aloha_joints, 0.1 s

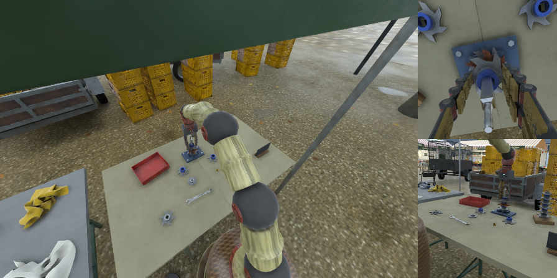R joints -10 34 22 64 0 59 -1, 740 121 118, 0 0 -100, -18 98 0, 48. Torso joints 163. Base. Camera 59 173 856, 68 -18 -71, -25 -97 0
[-0.167, 0.593, 0.380, 1.120, 0.004, 1.038, -0.013, 0.36, 0.163, 0.000, 0.000, 0.000]

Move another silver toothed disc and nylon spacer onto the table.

[-0.168, 0.595, 0.379, 1.119, 0.003, 1.040, -0.012, 0.06, 0.163, 0.000, 0.000, 0.000]
